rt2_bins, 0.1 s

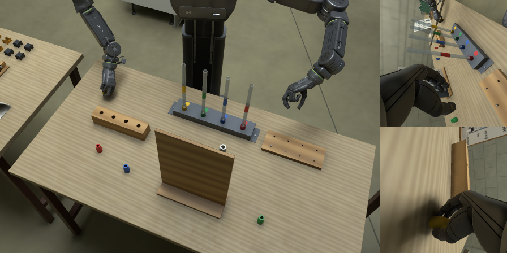R 319 -428 19, 26 -49 -84, 89 46 0, 20, tips 13 21 104, 20 53 106, 5 53 106, -8 34 56, -18 33 50. L 494 372 233, 54 -2 -84, 4 100 0, 28, tips 13 -19 105, 20 -60 105, 5 -60 106, -8 -34 56, -18 -33 50. Base. Camera 1362 63 1287, -57 -5 -82, -9 100 0

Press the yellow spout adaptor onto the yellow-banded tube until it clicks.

0 128 128 128 128 128 128 239 128 128 128 128 128 128 128 126 128 128 128 128 128 128 128 128 128 128 128 128 128 167 128 128 128 128 128 128 128 128 128 128 128 128 128 128 128 128 128 128
